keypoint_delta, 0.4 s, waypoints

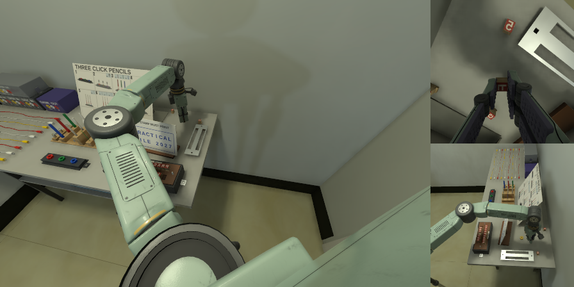R -166 502 626, 0 100 1, 40 1 -91, 15. Base. Camera 1344, 0 75 66, 100 0 0

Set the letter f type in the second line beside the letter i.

R539425376510500484494499510 B500500500
